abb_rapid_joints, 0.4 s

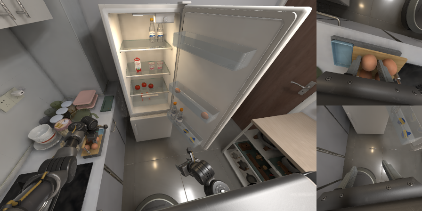R joints -27 11 -12 130 -6 -72 8, 319 -208 261, 47 11 -87, 25 -97 2, 73. L joints 39 14 -6 46 -38 -81 -57, 617 376 219, 1 17 -99, -100 1 -1, 47. Torso joints 925. Base. Camera 131 -16 975, 70 -14 -70, -19 -98 0
T_ROB_R: MoveAbsJ [-27.4,10.7,-12.1,130.0,-5.8,-71.8,7.8], vmax, fine, tool0;
T_ROB_R: g_MoveTo 73.1;
T_ROB_L: MoveAbsJ [39.0,14.3,-6.2,45.5,-38.3,-81.3,-56.7], vmax, fine, tool0;
T_ROB_L: g_MoveTo 46.6;
Set_torso [924.6];
Set_base [0.0,0.0,0.0];

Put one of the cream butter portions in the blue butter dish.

T_ROB_R: MoveAbsJ [-27.4,10.8,-12.1,130.0,-6.2,-71.8,8.3], vmax, fine, tool0;
T_ROB_L: MoveAbsJ [36.8,12.1,0.6,55.2,-43.6,-89.9,-53.3], vmax, fine, tool0;
T_ROB_L: g_MoveTo 46.7;
Set_base [-0.1,0.0,0.0];
